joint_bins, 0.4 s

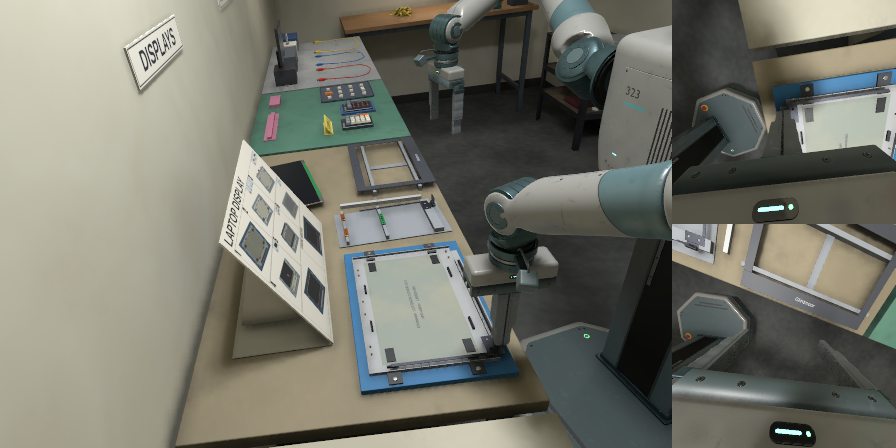R joints 39 124 -50 133 106 -68 16, 262 -553 137, 0 0 -100, 0 -100 0, 128. L joints 113 32 -125 119 -82 62 -23, 517 151 44, 0 0 -100, 98 -22 0, 1. Torso joints 633. Base. Camera 875 619 660, -17 -82 -55, -96 27 -11

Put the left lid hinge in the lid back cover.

128 128 128 128 128 128 128 255 125 128 127 128 125 127 128 0 128 128 128 128
